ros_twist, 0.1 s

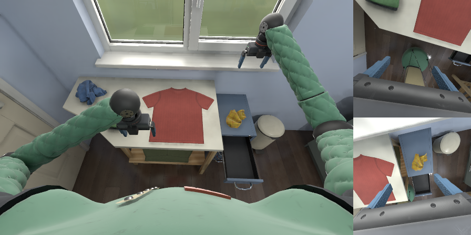R 807 -399 1094, 0 0 -100, 0 -100 0, 110. L 417 158 1059, 0 0 -100, 0 -100 0, 110. Base. Head 0 57. Camera 133 4 1637, 53 0 -85, 0 -100 0

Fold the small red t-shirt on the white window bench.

right_twist: {linear: {x: 0.000, y: 0.000, z: 0.000}, angular: {x: 0.00, y: 0.00, z: 0.00}}
right_gripper: {position: 0.110}
left_twist: {linear: {x: -0.001, y: -0.004, z: 0.001}, angular: {x: 0.00, y: 0.00, z: 0.00}}
left_gripper: {position: 0.110}
cmd_vel: {linear: {x: 0.001, y: 0.028}, angular: {z: -0.01}}
head: {pan: 0.00, tilt: 0.00}
